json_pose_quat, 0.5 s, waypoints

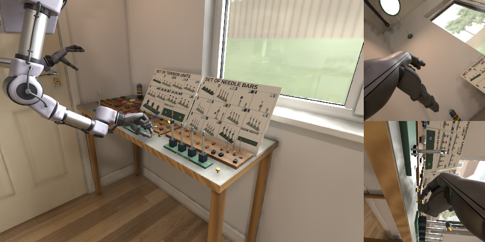R 323 -343 30, 26 -80 -54, 96 15 23, 3, tips 15 33 124, 21 59 125, 5 44 69, -12 41 61, -27 39 55. L 289 257 330, 92 -14 -37, -34 20 -92, 96, tips 15 12 123, 26 -105 124, 5 -106 125, -16 -106 122, -40 -102 103. Base. Camera -230 -1058 434, 69 64 -35, 68 -73 1
{"right": {"position": [0.323, -0.343, 0.030], "rotation": [0.421, 0.610, 0.633, -0.226], "gripper": 0.003, "thumb": [0.015, 0.033, 0.124], "index": [0.021, 0.059, 0.125], "middle": [0.005, 0.044, 0.069], "ring": [-0.012, 0.041, 0.061], "little": [-0.027, 0.039, 0.055]}, "left": {"position": [0.289, 0.257, 0.330], "rotation": [0.395, -0.490, 0.667, -0.399], "gripper": 0.096, "thumb": [0.015, 0.012, 0.123], "index": [0.026, -0.105, 0.124], "middle": [0.005, -0.106, 0.125], "ring": [-0.016, -0.106, 0.122], "little": [-0.040, -0.102, 0.103]}, "base": [0.000, 0.000, 0.000]}

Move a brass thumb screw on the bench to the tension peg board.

{"right": {"position": [0.324, -0.344, 0.028], "rotation": [0.422, 0.608, 0.634, -0.225], "gripper": 0.000, "thumb": [0.016, 0.036, 0.123], "index": [0.022, 0.055, 0.124], "ring": [-0.011, 0.041, 0.061]}, "left": {"rotation": [0.394, -0.490, 0.667, -0.398]}}
